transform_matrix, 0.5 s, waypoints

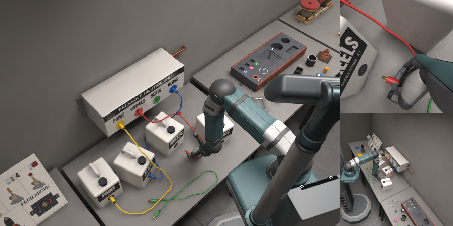R 437 222 41, 15 73 -67, 41 -66 -63, 3, tips 18 34 107, 18 59 109, 7 45 62. Base. Camera -317 564 1469, 58 -18 -79, -30 -95 0
matrix: 0.901 0.409 0.146 0.437 0.183 -0.662 0.727 0.222 0.393 -0.628 -0.671 0.041; gripper: 0.003; thumb: 0.018 0.034 0.107; index: 0.018 0.059 0.109; middle: 0.007 0.045 0.062
base: 0.000 0.000 0.000

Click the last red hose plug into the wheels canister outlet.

matrix: 0.904 0.408 0.129 0.481 0.195 -0.662 0.724 0.250 0.380 -0.629 -0.678 0.041; gripper: 0.000; thumb: 0.020 0.052 0.096; index: 0.022 0.040 0.096; middle: 0.007 0.044 0.062
